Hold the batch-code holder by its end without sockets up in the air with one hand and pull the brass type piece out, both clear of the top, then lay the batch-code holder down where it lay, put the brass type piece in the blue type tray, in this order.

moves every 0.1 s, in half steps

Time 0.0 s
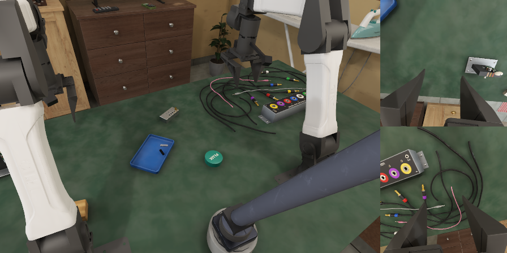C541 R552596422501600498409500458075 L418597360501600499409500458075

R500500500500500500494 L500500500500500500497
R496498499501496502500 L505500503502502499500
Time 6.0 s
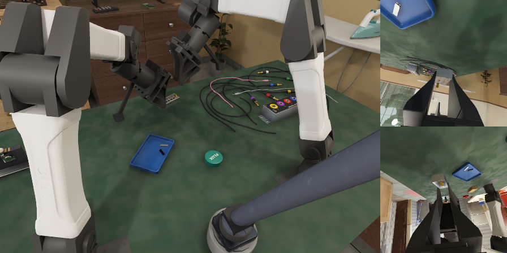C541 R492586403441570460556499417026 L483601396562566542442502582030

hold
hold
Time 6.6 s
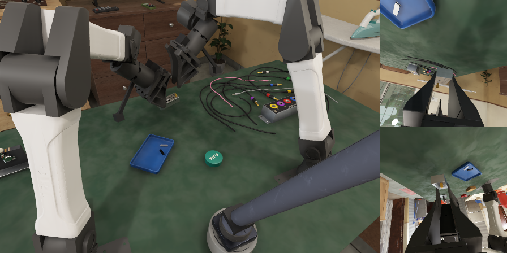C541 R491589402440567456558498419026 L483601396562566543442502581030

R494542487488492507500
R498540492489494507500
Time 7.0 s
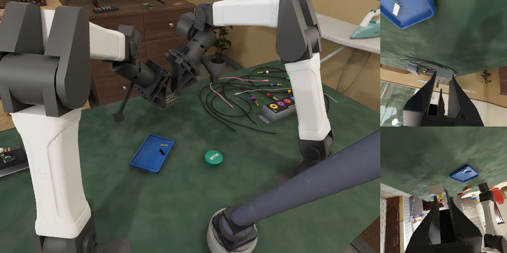C541 R490594400440562451561496421026 L483601396562566543442502581030

R501526502
R501520502
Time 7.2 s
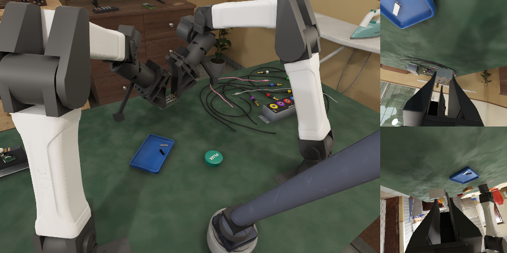C541 R490596400440563450561496421026 L483601396562566543442502581030

hold
R500508500
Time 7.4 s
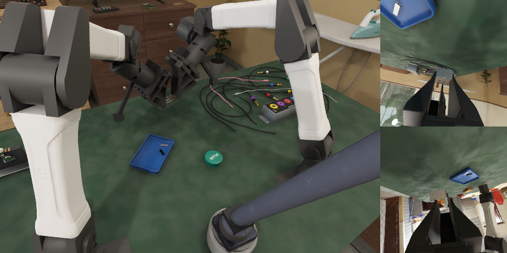C541 R490597400440562450561496421026 L483601396562566543442502581030

hold
hold
R504506501498500499490
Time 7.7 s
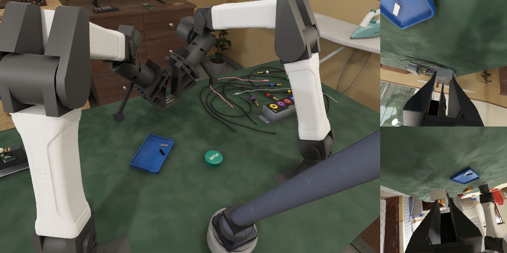C541 R490597401440562451561497421026 L483601396562566542442502581030

R502506501498500499474
R502504501
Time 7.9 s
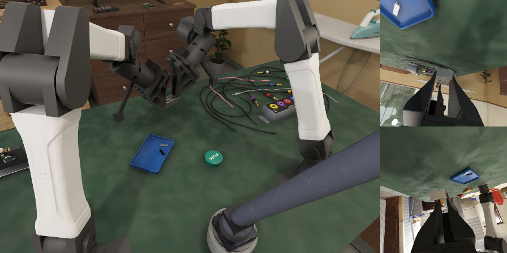C541 R490597401440562450561497421005 L483601396562566542442502582030

L501476510508502498500
hold
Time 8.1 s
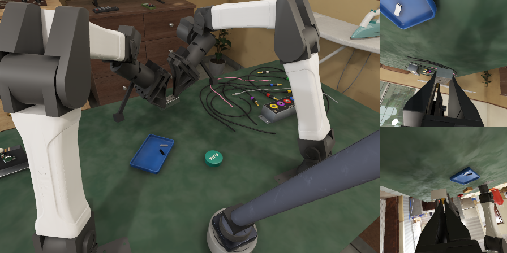C541 R490597401440562450561496421005 L483601396562566542442502582030

hold
R502500501
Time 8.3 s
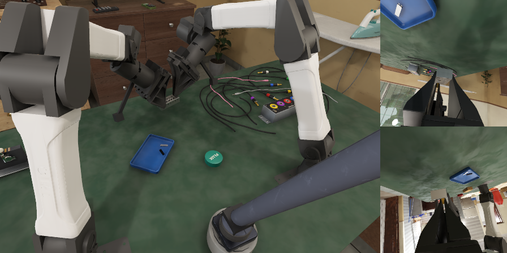C541 R490597401440562450561496421005 L483601396562566542442502582030

R502492501
R499484502
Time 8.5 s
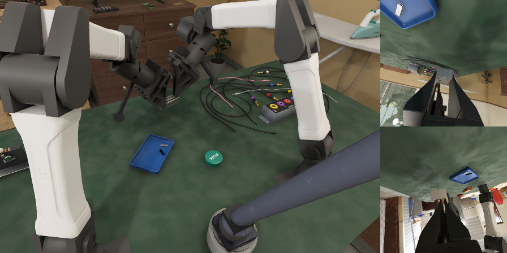C541 R491596400440563450561495421005 L483601396563566542443503582030

R494474502
R493462504
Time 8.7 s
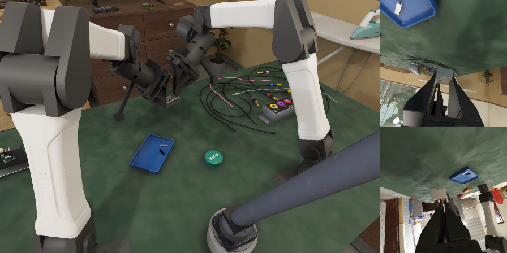C541 R490596400441563449561494421005 L483600396563565542443502582030

R493450504
R493446504
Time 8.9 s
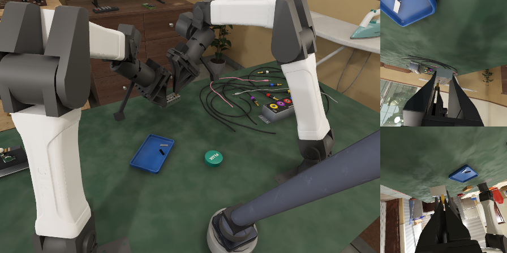C541 R490592401441563450561494421005 L483600397563565542443502582030

R492448502
R498462501
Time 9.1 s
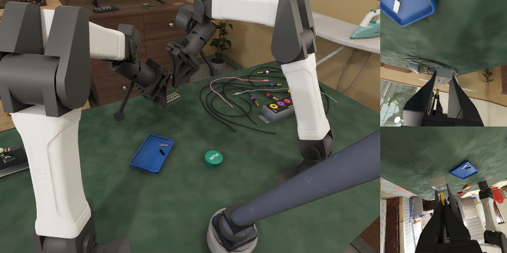C541 R490588401440563450561496421005 L483600397563565542443502582030

R505476505
hold
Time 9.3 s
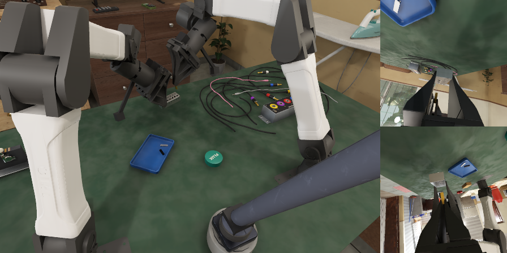C541 R490586402440563450561496421005 L483600397563565542443502582030

R501494504
hold
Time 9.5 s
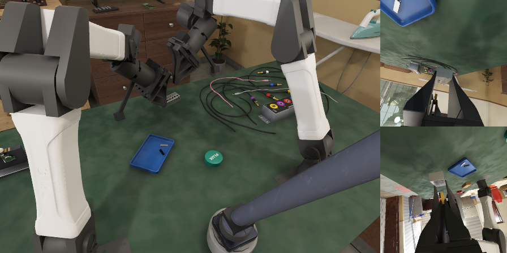C541 R490586402440563450561496421005 L483600397563565542443502582030

hold
R508500498 L498490509503496503500
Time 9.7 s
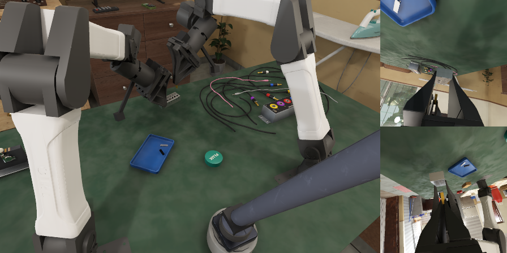C541 R490586402440563450561496421005 L484600397563565542443502582030

R519502495 L499498511501490504500
R538506488 L504514515500482506500
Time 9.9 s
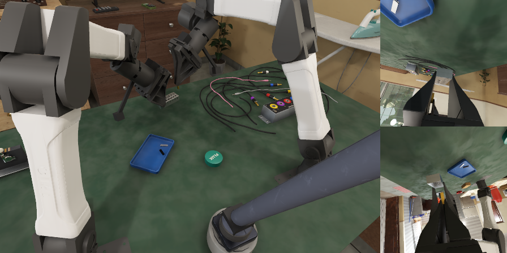C541 R492587401440563450561495421005 L483601397560567544440501580030

R553510480 L513532517498476507500
R562516475 L519548518496474509500
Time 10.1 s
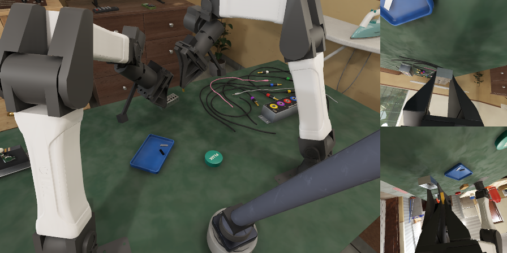C541 R497588400441563450561495421005 L484604398555569547434501575030

R561524473 L514558515494472510500
R553530475 L510558514494470510500
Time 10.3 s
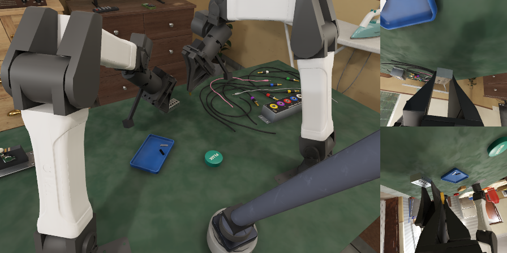C541 R502590398440563450561495421005 L485610399548572550428500570030

R542532480 L506552513494472510500
R529526486 L503542512496476507500
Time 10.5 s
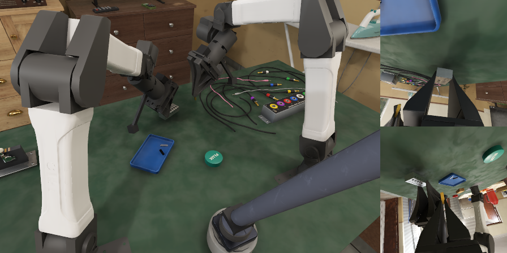C541 R506594396441563450561495421005 L485615400542575551422500563030

R518518491 L503534510499484504500
R509508494 L502524506501490502500
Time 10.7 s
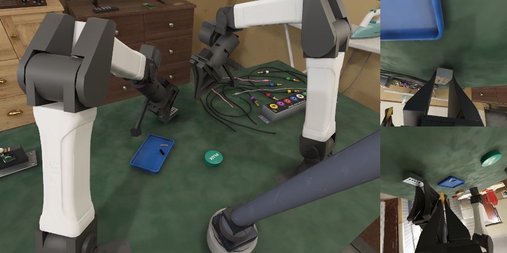C541 R507595396441563450561495421005 L485618400538576552420499559030

L502514508502496501517
L504506507
